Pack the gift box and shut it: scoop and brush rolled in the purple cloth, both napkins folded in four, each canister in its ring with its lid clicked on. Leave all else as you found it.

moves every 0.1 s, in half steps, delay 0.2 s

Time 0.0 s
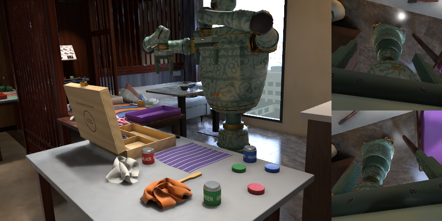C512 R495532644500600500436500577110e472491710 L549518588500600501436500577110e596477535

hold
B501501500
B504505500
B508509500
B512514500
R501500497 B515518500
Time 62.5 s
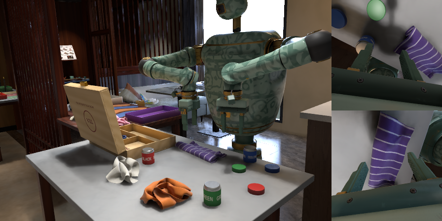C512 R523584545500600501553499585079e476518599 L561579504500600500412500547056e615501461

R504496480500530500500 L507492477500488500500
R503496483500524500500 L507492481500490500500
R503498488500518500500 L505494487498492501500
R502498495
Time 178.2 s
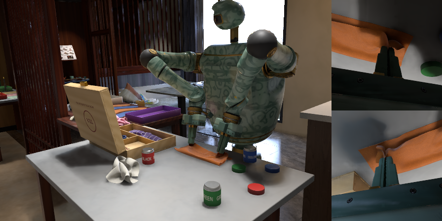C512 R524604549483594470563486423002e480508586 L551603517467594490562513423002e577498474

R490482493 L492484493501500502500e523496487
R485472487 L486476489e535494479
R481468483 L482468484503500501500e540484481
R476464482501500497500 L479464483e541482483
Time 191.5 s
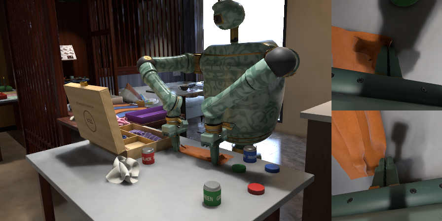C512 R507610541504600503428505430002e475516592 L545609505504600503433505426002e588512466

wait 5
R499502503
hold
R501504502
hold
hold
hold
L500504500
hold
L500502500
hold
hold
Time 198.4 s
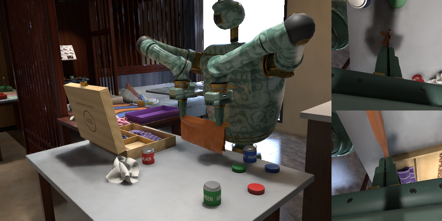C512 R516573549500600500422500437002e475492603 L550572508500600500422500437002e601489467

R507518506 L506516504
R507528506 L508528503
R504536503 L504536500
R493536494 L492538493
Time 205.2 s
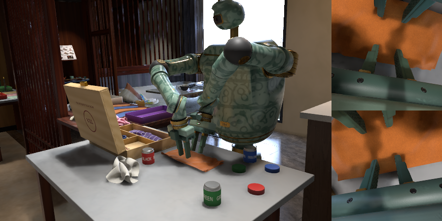C512 R514605513511599509563500422032e491520572 L528605525473594479437499577032e561502487

R496512497 L507510501
R497508499
L503502501
hold
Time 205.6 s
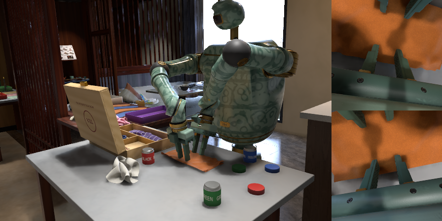C512 R513608513511599509563500422032e492522571 L529607525474594478437501577032e560504488

R500498500
hold
R500500500 L500500500
R501504502 L500502500
R503506501 L500502500
R503506501500498500497 L498502501500500500497
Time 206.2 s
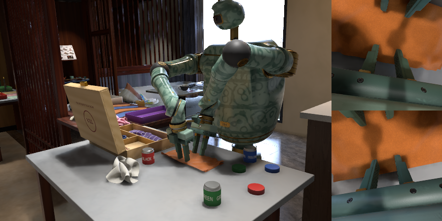C512 R513608512511599509563500422032e492523571 L530607525474594478437500577032e560505488

R501504502 L497504499
R501504502500500500500 L499504498
R501504502 L500504500
R503506501500500500495 L500504500500500500495
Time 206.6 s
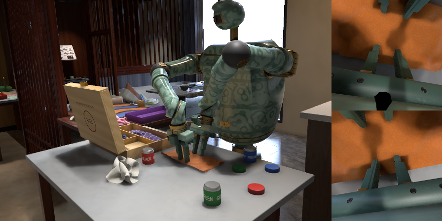C512 R513610513511599509564500423029e492524571 L529608525474594478437500577029e560505488

hold
R503506501500500500495 L502504499500500500496
hold
R501504502500500500496 L501504497500500500495
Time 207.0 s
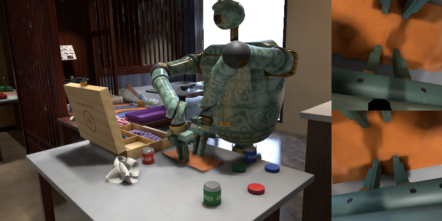C512 R513610513510599509563500423024e493524571 L529609525474594478437500577024e560506488

hold
R502504499501500497495 L502504499499500498495
L502504499
R500506500500500500497 L502504499500500500497
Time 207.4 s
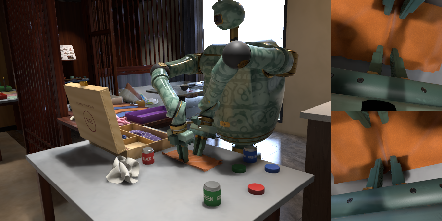C512 R513610513510599509563500423016e492524571 L529609525473594478437500577016e560506488

hold
R500504500500500500497 L504504498499500498497
hold
L502506499
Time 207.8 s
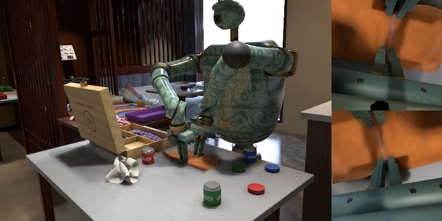C512 R513610513511599509563500422008e493524571 L529609525473594478437500578008e560506488

L502504499502500499500
R500506500
hold
L503506501
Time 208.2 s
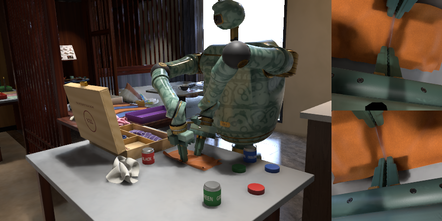C512 R513610513511599509563500422004e493524571 L529609524473594478437500578002e560506488

R500504500
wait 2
L503504501
hold
R500506500
hold
L502506499
R500504500
hold
L503504501
R500506500
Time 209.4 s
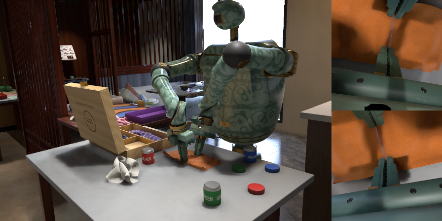C512 R513610513511599509563500422004e493524571 L529609524473594478437500578002e560506488

hold
L502506499
R500504500
hold
L503504501
R500506500
hold
L502506499
R500504500
hold
L503504501
R500506500
L502506499
hold
R500504500
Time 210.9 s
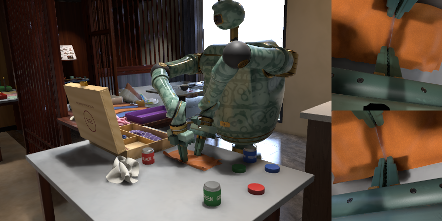C512 R513610513511599509563500422004e493524571 L529609524473594478437500578002e560506488

L503504501
R498506501
L502506499
hold
R500504500
hold
R500506500 L503504501
hold
L502506499
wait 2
R500504500
L503504501
hold
R500506500 L502506499
hold
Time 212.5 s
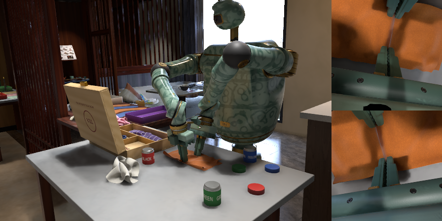C512 R513610513511599509563500422004e493524571 L529609524473594478437500578002e560506488

hold
L503504501
hold
R498504501 L502506499
hold
hold
R500506500
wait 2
R500500500 L503500501
R500494500 L503494501
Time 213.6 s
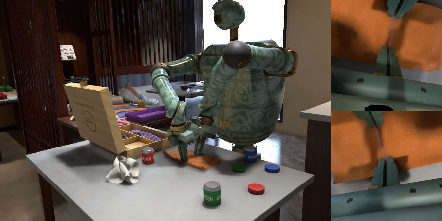C512 R513610513511599509563500422003e493524571 L529609524473594478437500578002e560506488

R500486500 L501486502
R501476502 L501478502
R501474502 L501474502
R500474500500498500500 L503476501
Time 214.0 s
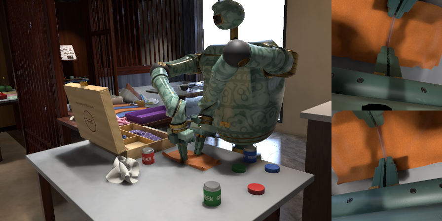C512 R513608513511599509563500422002e492523571 L529607524474594479437500578002e561504488

R500480500 L502480499
R500486500 L500486500
R500492500 L501492502499500498500
hold
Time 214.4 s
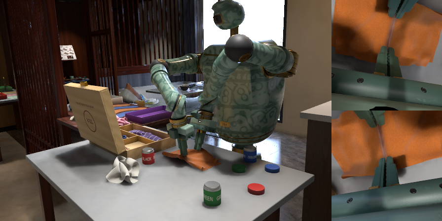C512 R513603513511599509564500423002e491520572 L529602524473594479437500578002e562500487

hold
hold
L500500500500500500507
L500500500500498500523
hold
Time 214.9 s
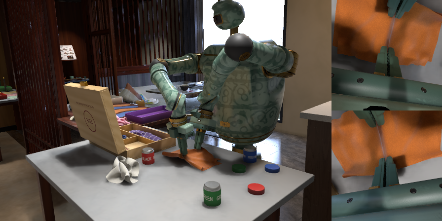C512 R513603513511599509564500423002e491519572 L529601524474594478437501578002e562499488

R501500502 L501498502501500502517
hold
R501502502498502501500 L500500500500500500510
R501504502 L500508500
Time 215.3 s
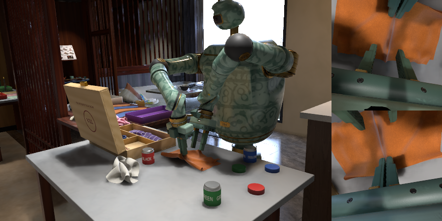C512 R513603513511599509564500423002e491519572 L529601524474594478436501577039e562500487

R501506502 L501514502502500499500
R502508499 L503518501
R502508499 L503520501
R501506502 L503516501
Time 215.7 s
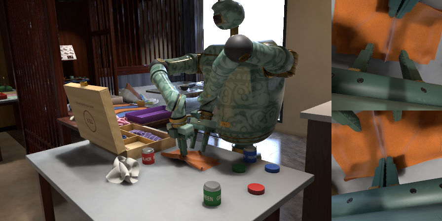C512 R513604513511599508563500422002e491519572 L529603525474594479437500577052e562501487

R501504502 L501510502501500497500
L501506502
R500502500 L500502500500500500500
hold
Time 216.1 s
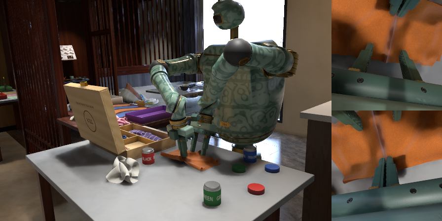C512 R513605513511599508563500422002e491521572 L529606525474594479436500577052e561504487

L501498502
hold
hold
L494502496504500498500
L488504493505500496500
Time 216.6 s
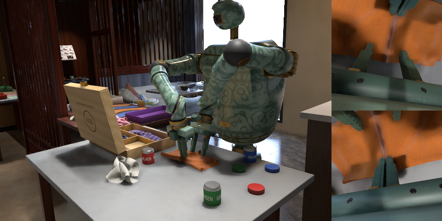C512 R513605513511599508563500422002e491521572 L529607525475595479436500577052e561504487

L490504493505500496500
hold
hold
hold
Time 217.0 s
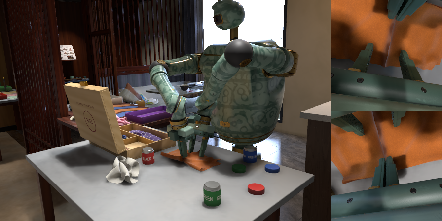C512 R513605513511599508563500422002e491521572 L527607523477596482436499577052e562505486

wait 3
L500502500498500501495
L500504500
L500504500
L500504500
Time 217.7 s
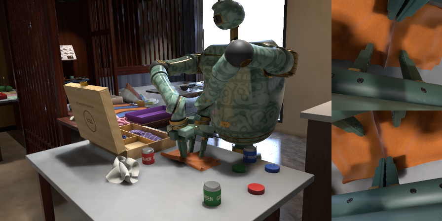C512 R513605513511599508563500422002e491521572 L527608523477596482436500577052e562505486

L500504500500500500496
L500504500500500500493
L500504500500500500490
hold
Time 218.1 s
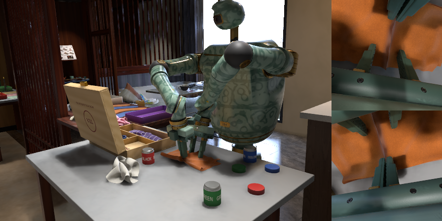C512 R513605513511599508563500422002e491521572 L527609523477596481437500577043e561506486

L499504498499500498509
hold
L500504500500500500500
hold
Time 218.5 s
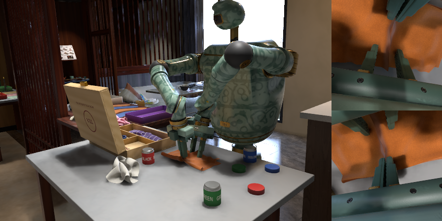C512 R513605513511599508563500422002e491521572 L527609523477596481437500577042e561506486

L500502500500500500494
hold
L500504500
hold
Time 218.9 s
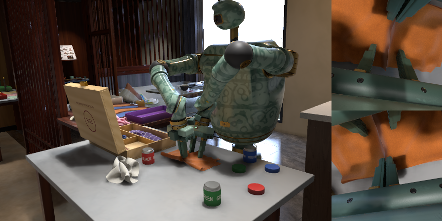C512 R513605513511599508563500422002e491521572 L527609523477596482437499577041e562506486

L502504499500500500496
hold
L502504499499500498494
hold
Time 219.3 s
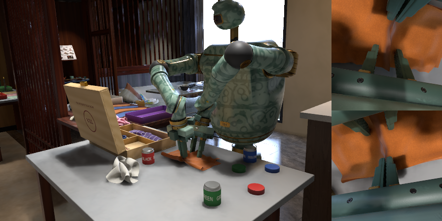C512 R513605513511599508563500422002e491521572 L527609523477596482437499577032e562506486

L500504500500500500495
hold
L502504499500500500496
hold
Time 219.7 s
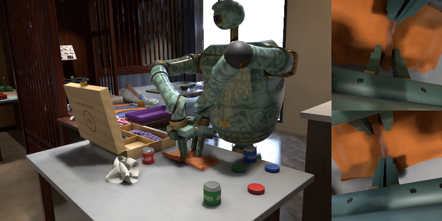C512 R513605513511599508563500422002e491521572 L527609523477596482437500577022e561506486

L502504499499500498494
hold
L500504500500500500496
hold
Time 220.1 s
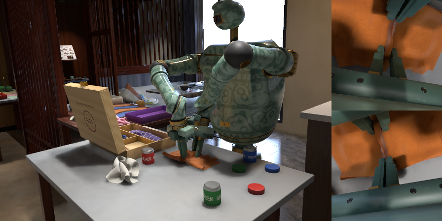C512 R513605513511599508563500422002e491521572 L527609523477596482437500577013e561506486

L502504499500500500497
hold
hold
hold
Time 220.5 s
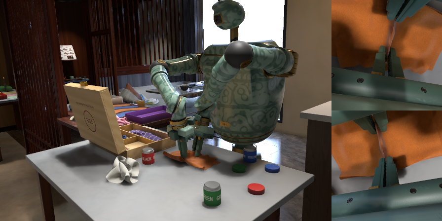C512 R513605513511599508563500422002e491521572 L527609523477596482437499577007e562506486

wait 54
R500494500 L502498499
R500488500 L502490499
R500480500 L500482500
R503476501 L500476500498500501500
R503474501502500499500 L501474502
R501476502 L501474502498500501495
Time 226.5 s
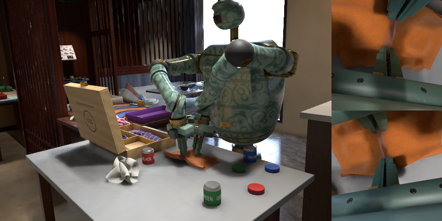C512 R513603513511599508563500422002e491519572 L527607523477596482437499577004e562504486

R500480500 L500478500
R500486500 L501484502
R501492502 L501490502
L500496500
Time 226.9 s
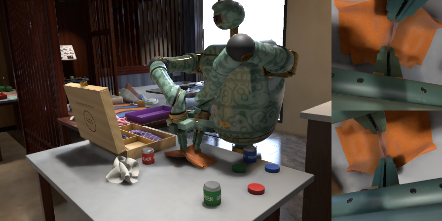C512 R513598513511599509563500422002e491516573 L527601523476595481437500578003e563500486

hold
hold
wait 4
R502500499
hold
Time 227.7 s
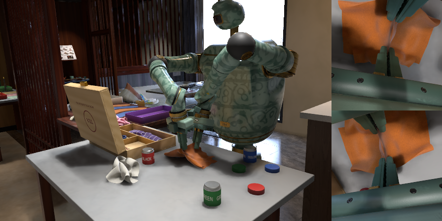C512 R513597513511599509563500422002e490515573 L527600523476595481437500578003e563499486

hold
hold
R501490502 L501490502
R501480502501498502500 L501478502
R501466502 L501466502
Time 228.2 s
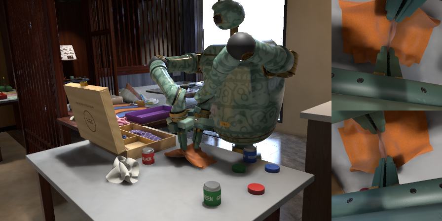C512 R513597513511599509563500422002e491516573 L527600523476595481437500578003e563499486

R501458502 L501458502498500501500
R501456502 L501454502
R499456503 L501454502
R498454501498500501500 L499454503
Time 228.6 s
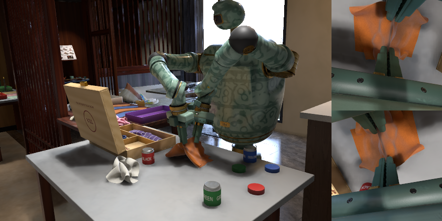C512 R513591513510599509564501423002e490511573 L527594523476595481437500578003e565494486

R498454501 L498454501
R496454502 L496454502
R497456504 L495456503498498501500
R496456502 L495456503
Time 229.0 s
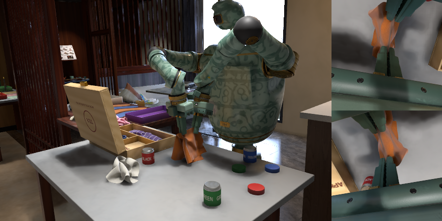C512 R513580513510599508564500423002e490505575 L526583524476595480437500578003e569486486

R495456503499500503500 L496456502499500503500
R496462502 L496464502
R498472501 L499474503
L499486503
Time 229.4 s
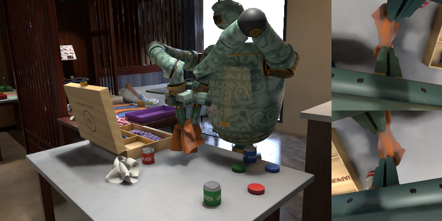C512 R512571514509599508564500423002e489499577 L525573524475594479437500577003e573480487

R500496500
hold
hold
hold
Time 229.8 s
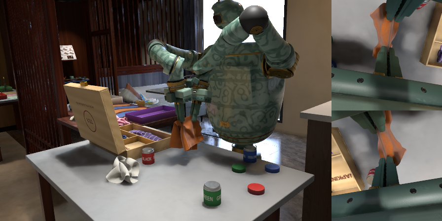C512 R512569514509599508563501423002e490497577 L525571524475594479437500577003e574478487

hold
hold
hold
hold
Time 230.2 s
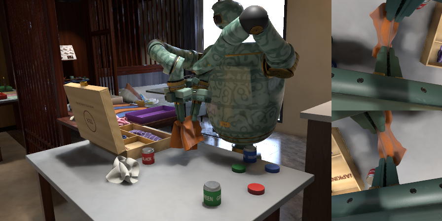C512 R512569513509599508563501423002e490497577 L525571524475594479437500577003e574478487

hold
R487496506502500504500 L487496506502500504500
R470492512503500507500 L470492512503500507500
R451486518504500509500 L452486520505500511500
R440484524506500513500 L439484526509500514500
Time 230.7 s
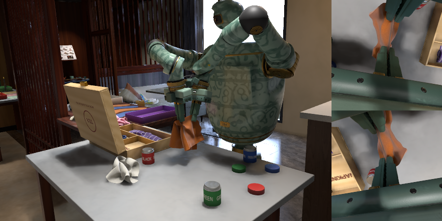C512 R511568514508599509564502423002e490497577 L524571524474594480437499577003e574479487

R435484526507500514500 L434484529509500515500
R435486526509498515500 L436484528509500515500
R436488528509498515500 L435486531508500516500
R437490530508498516500 L436490532508500516500
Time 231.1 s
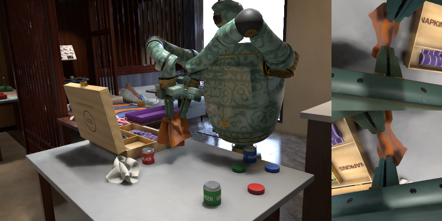C512 R499565518500599513563510423002e488493581 L512568529466593484437490577003e570481489

R436494532507498514500 L435492535508500516500
R437496531507498514500 L437494536509498515500
R437498531508500516500 L437496536509498515500
R436500534508498516500 L436498537508500518500
